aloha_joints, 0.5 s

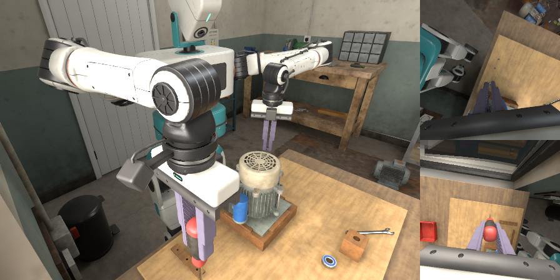R joints 120 31 -124 58 -60 90 99, 583 -299 260, 0 0 -100, -98 -18 0, 29. L joints 105 45 -98 130 100 -86 35, 325 152 161, 0 1 -100, 76 65 0, 8. Torso joints 389. Base. Camera 808 -420 597, -73 49 -49, 57 82 -2
[1.824, 0.784, -1.703, 2.275, 1.743, -1.499, 0.611, 0.06, 2.087, 0.533, -2.156, 1.010, -1.040, 1.566, 1.736, 0.22, 0.389, 0.000, 0.000, 0.000]

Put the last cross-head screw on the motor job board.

[1.585, 0.750, -1.896, 2.248, 1.377, -1.322, 0.659, 0.00, 2.087, 0.535, -2.156, 1.013, -1.040, 1.565, 1.738, 0.00, 0.390, 0.000, 0.000, 0.000]
